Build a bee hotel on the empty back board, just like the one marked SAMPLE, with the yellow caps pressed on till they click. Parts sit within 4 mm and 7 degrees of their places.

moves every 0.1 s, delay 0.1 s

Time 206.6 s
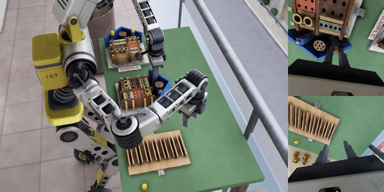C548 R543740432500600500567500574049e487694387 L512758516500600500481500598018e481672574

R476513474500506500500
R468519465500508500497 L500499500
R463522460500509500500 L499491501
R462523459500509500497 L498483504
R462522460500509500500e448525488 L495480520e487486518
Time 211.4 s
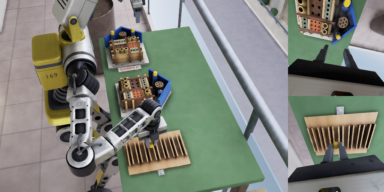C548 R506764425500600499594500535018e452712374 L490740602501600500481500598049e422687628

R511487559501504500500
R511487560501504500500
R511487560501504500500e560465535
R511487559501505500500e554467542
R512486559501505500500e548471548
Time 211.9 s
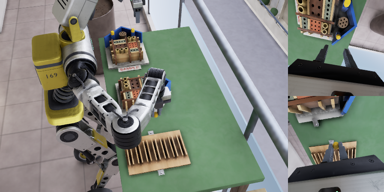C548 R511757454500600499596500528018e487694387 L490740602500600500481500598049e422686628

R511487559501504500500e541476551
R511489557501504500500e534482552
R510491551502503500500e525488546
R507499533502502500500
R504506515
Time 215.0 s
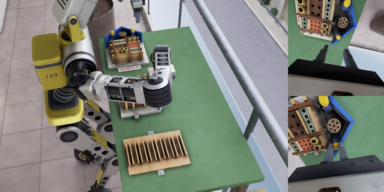C548 R518758489500600500598500519018e511685419 L490740602501600500481500598049e422687628

hold
hold
R500499500
R500500500500500500510
hold
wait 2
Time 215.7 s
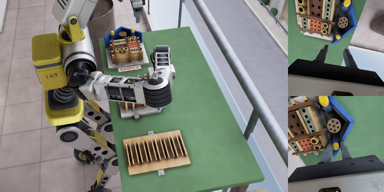C548 R518758489500600500598500519028e511685419 L490740602501600500481500598049e422686628

R500499500
R500491500
R500481500500500500505
R500467500
R498456502500500500540e492479499
R493452508500500500540e493475506
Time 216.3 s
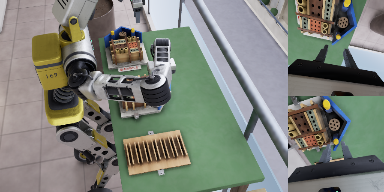C548 R518750489500600500598500519033e510682418 L490740602500600500481500598049e422686628

R489455514500500500540e495477512
R490468513500500500537
R494481509
R497492504
R499498501
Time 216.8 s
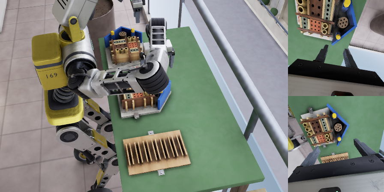C548 R513729494500600500598500519110e507671422 L490740602500600500481500598049e422686628

hold
hold
hold
hold
hold
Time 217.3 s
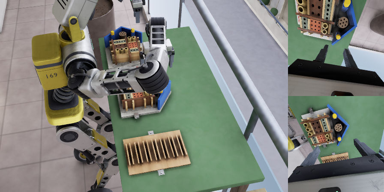C548 R513729494500600500598500519110e507671422 L490740602501600500481500598049e422686628

hold
hold
hold
hold
hold
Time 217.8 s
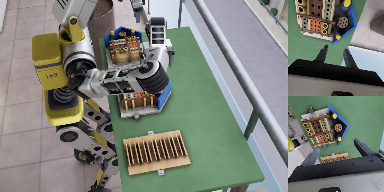C548 R513729494500600500598500519110e507671422 L490740602501600500481500598049e422686628

done
